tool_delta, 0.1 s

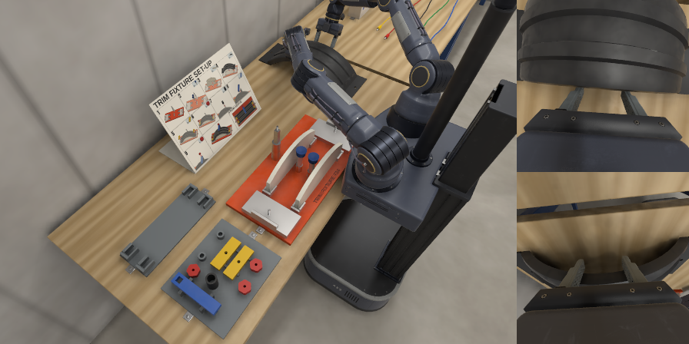R 295 988 1455, -24 91 -34, 81 -1 -58, 70. L 188 987 1306, 24 91 34, 82 0 -58, 70. Base. Camera 1046, -1 80 60, 100 1 0

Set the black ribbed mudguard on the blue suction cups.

R490500505500499500500 L509501504500501500499 B500500500
